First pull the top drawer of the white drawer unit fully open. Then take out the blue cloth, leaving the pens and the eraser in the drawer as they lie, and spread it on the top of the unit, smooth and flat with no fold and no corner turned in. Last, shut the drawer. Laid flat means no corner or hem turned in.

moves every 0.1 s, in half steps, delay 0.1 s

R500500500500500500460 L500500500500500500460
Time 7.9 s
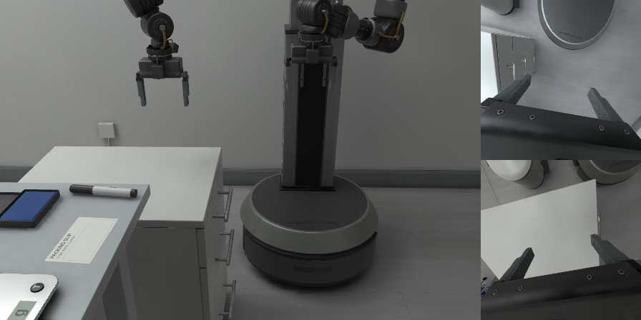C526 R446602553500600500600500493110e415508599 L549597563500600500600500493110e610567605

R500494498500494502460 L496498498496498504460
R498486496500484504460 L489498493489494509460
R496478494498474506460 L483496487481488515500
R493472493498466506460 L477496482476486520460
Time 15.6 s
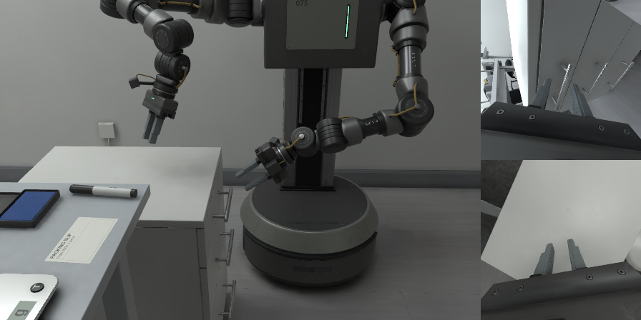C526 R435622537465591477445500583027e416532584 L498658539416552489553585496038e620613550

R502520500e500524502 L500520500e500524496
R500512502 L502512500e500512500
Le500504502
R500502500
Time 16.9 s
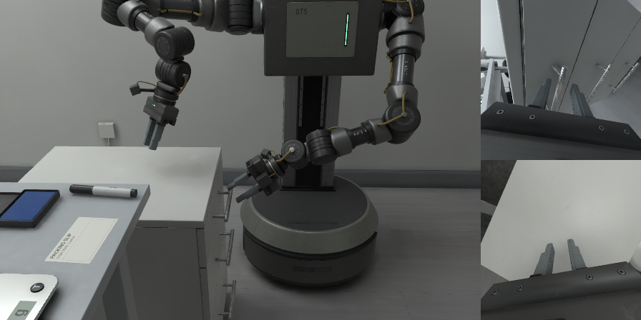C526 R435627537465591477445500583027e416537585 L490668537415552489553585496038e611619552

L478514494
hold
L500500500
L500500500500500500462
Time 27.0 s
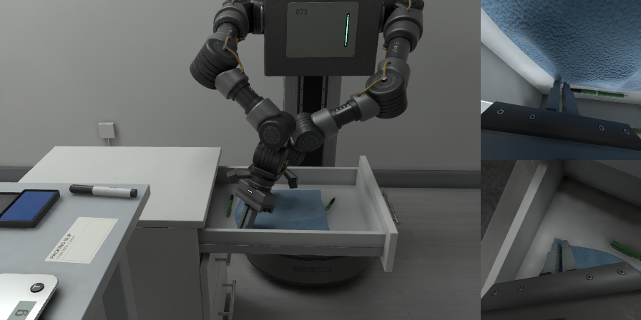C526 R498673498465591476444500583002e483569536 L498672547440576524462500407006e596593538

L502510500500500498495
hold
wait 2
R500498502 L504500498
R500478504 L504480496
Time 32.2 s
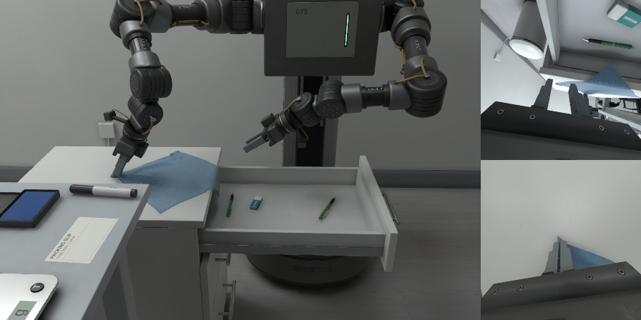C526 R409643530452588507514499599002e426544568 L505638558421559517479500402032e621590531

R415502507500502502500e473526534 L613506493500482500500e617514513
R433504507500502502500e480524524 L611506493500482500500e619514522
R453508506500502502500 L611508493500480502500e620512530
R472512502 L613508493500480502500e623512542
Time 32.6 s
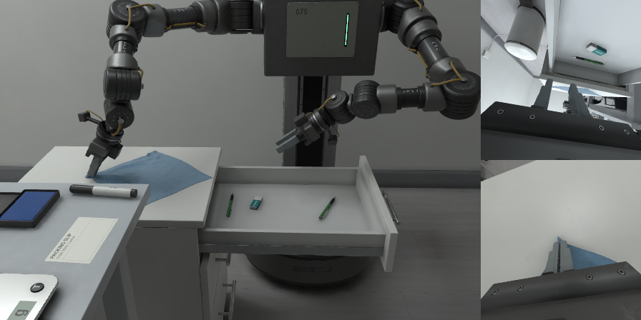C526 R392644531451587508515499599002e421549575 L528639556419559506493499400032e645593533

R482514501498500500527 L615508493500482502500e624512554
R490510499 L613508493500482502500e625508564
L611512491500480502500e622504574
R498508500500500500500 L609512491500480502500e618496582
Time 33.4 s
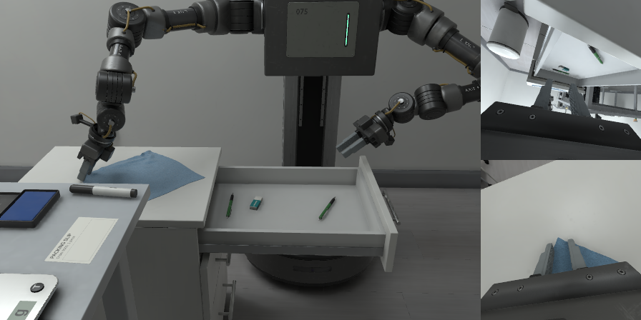C526 R387645532450587507516500599028e420551576 L575643553419556483520499402032e695593562

R512468505500498500540 L607518493500482504500
R523454516500486500540 L595538494500484504500
R536452527500474500540 L575560496500488504500e528488550
R545454536500466500540 L544572498
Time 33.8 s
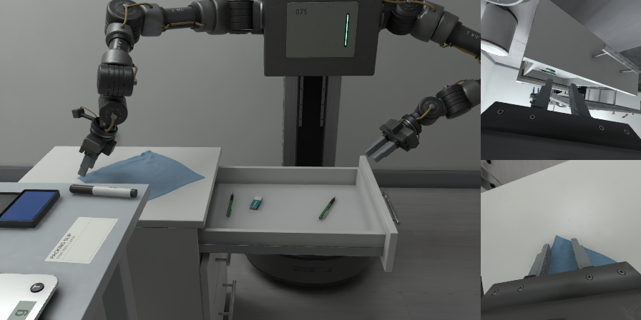C526 R389642533450587507514500599040e418548579 L595646552420554473531500405032e710587582

R549454540500464500540 L516568499
R551454542502462500534 L502544500
R553452542502462500500
R553450542500462500500e481484565
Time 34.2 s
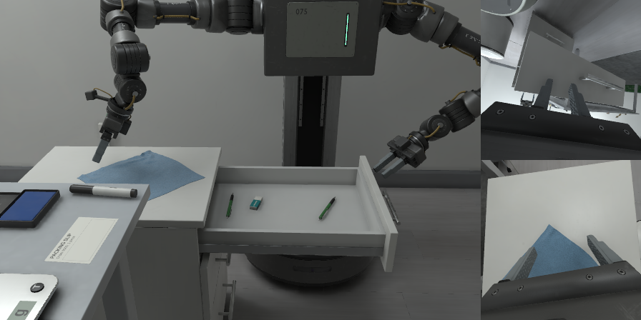C526 R399630541450586493487500599105e411543594 L602660552420553471535500406032e710590584

R551454542500464498500e485472563 L500500500
R543462536502468498500e492470548
R534470529502476500500e495476536 L500500500
R519484518502486500500e499486518
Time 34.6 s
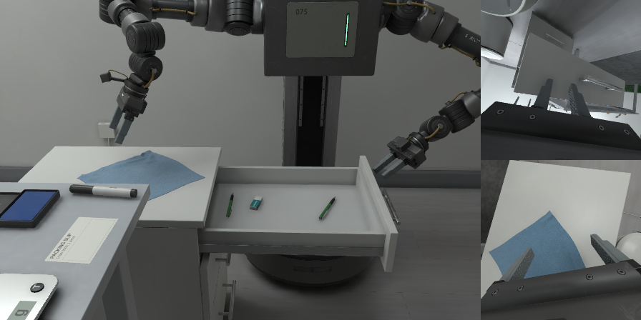C526 R410621549454587480462501592110e408539606 L603660551421553470535500406032e710590584

hold
hold
hold
hold
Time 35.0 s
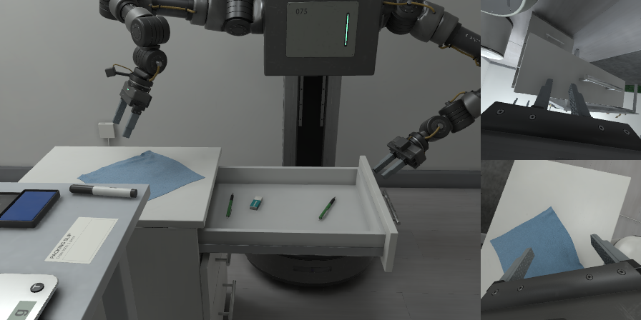C526 R412619551455587478456500590110e408537609 L603660551421553470535500406032e710590584

L480500502
L458500503
L435500505
L423500506500502500500
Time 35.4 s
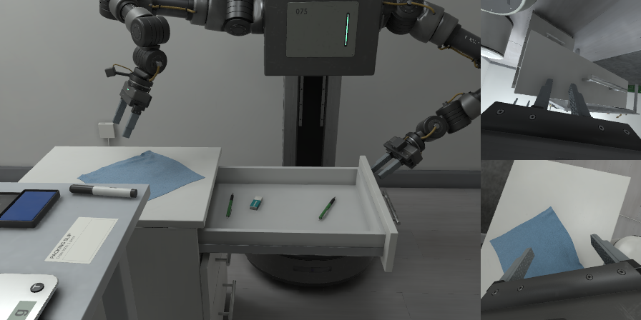C526 R412619551455587478456500590110e408537608 L599660552421553470535500406032e708592583

L401500506500506500500
L389500507500506500500e426560442
L383500509500506500500
L385498509500506500500
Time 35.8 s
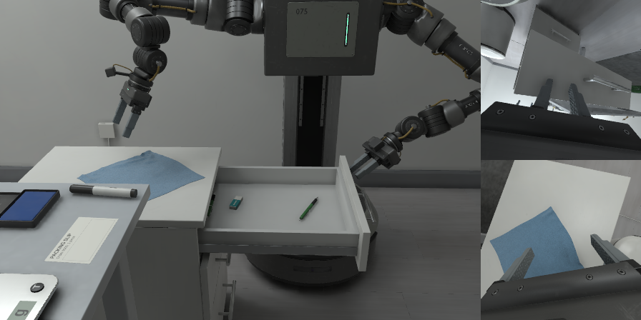C526 R412619551455587478456500590110e408537608 L580661553420553473532500405032e697604574

L385498509500508500500
L383498509500508502500
L385498509500506502500e395540455
L385498511502506502500
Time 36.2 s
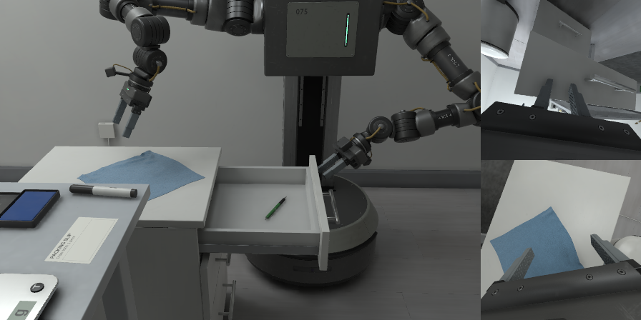C526 R412619551455587478456500590110e408537609 L556661555419554476528499404032e677615564

L383498511502508502500
L383498511500508502500
L385498509500506500500e386516475
L385500509500506500500e386510477
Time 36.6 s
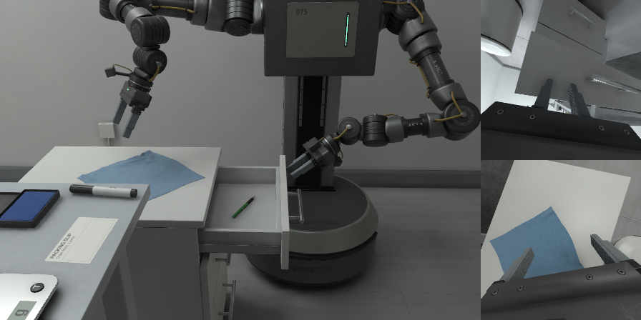C526 R412619551455587478456500590110e408537608 L533660556418553480523500403031e654621556

L385500509500506500500e387506485
L385500511500506500500e386504493
L389500509500508500500e392498499
L395500510e397496504
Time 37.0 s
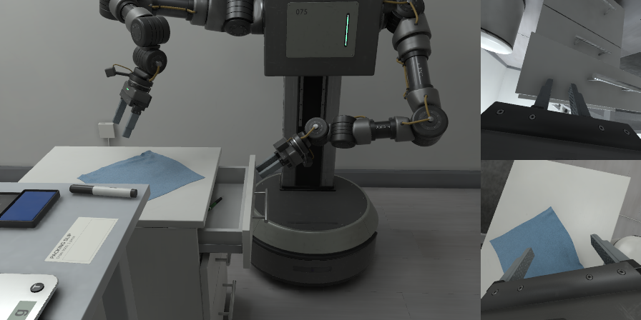C526 R412619551455587478456500590110e408537609 L509660558417554484519500402031e630622553

L411500507500506502500e413494507
L429500506e431494506
L452500504500502500500e453494506
L468500501
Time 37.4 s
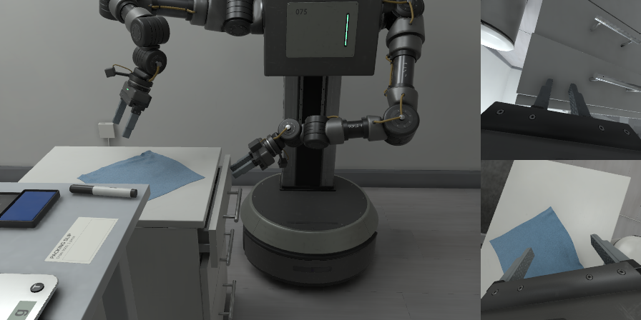C526 R412619551455587478456500590110e408537609 L490660560416553487515500401032e612621554

L474498500
L478498502
L486498501
L494498500
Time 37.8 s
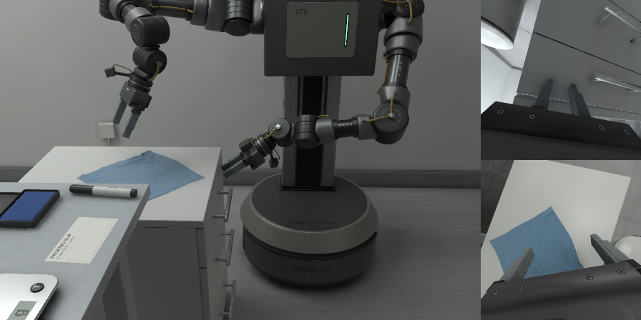C526 R412619551455587478456500590110e408537609 L484660560416554488515500401031e606621555

R498502500 L518492497
L548482496500500502540
L585476493500500500540
L599470492500500500540e594490474
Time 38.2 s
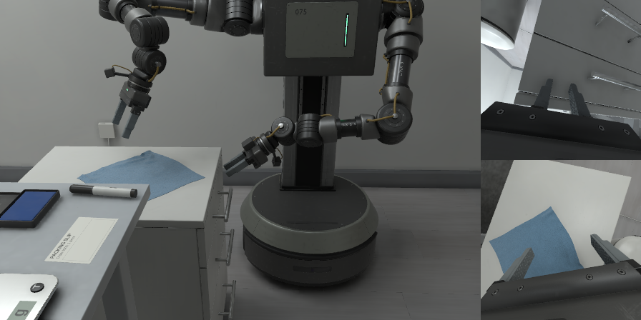C526 R412619551455587478456500590110e408537609 L488659560416553488514500401032e610621554

L589474493500500500540e586486477
L569480496500500500540e568488483
L540488497500500500540
L516494497500500500534
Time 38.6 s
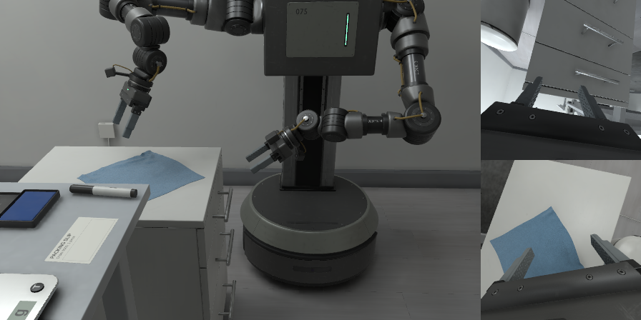C526 R412619551455587478456500590110e408537608 L506654559416553488514500401076e627619549

hold
hold
hold
hold
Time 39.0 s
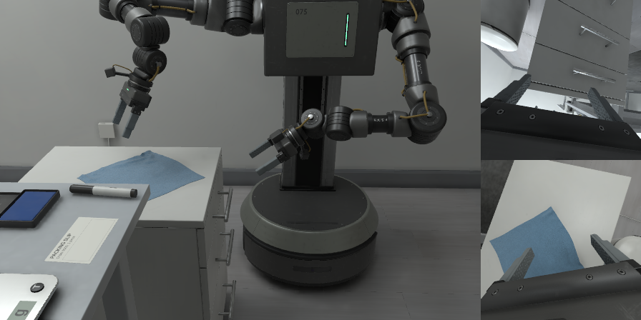C526 R412619551455587478456500590110e408537608 L508653558416554488514500401110e629618549

hold
hold
hold
hold
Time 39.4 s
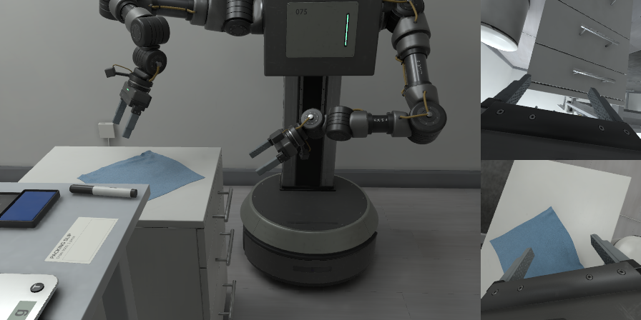C526 R412619551455587478456500590110e408537608 L508653558416554488514500401110e629618549

hold
hold
hold
hold
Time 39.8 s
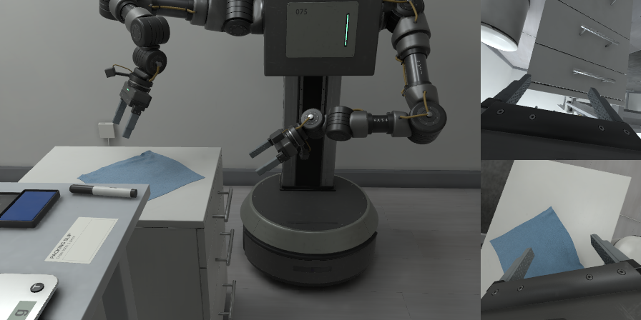C526 R412619551455587478456500590110e408537608 L508653558416554488514500401110e629618549

done
